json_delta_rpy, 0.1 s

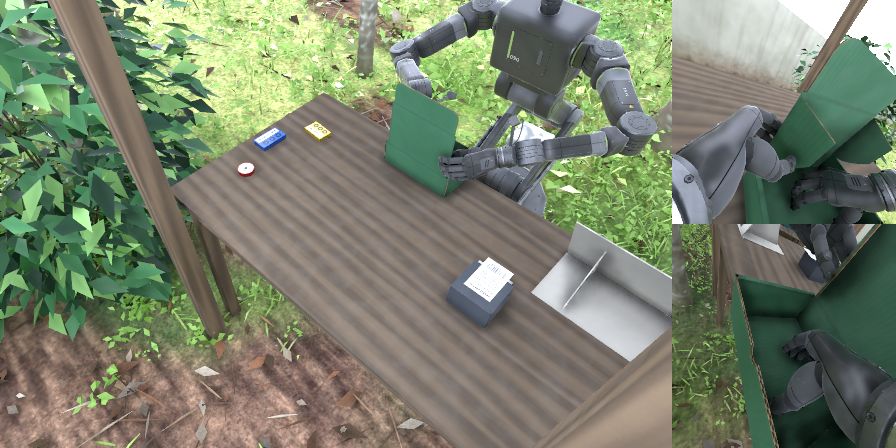R 577 -15 818, -9 11 -99, 64 77 3, 83, tips 15 -3 125, 21 95 126, 5 95 125, -12 96 122, -28 97 106. L 661 95 946, 4 -91 -42, -100 0 -8, 33, tips 15 -27 123, 21 -74 125, 4 -77 125, -12 -76 122, -27 -77 110. Base. Camera 1620 612 1898, -44 -46 -77, -72 70 -1

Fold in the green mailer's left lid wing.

{"right": {"grip": 0.83, "thumb": {"thumb_x": 0.1, "thumb_y": 1.2, "thumb_z": -0.6}}, "left": {"position": {"x": 1.0, "y": -4.5, "z": 0.3}, "grip": 0.30, "middle": {"middle_x": 0.0, "middle_y": 1.9, "middle_z": 0.7}, "ring": {"ring_x": 0.0, "ring_y": 1.6, "ring_z": 0.0}, "little": {"little_x": 0.0, "little_y": 2.8, "little_z": 0.0}}}
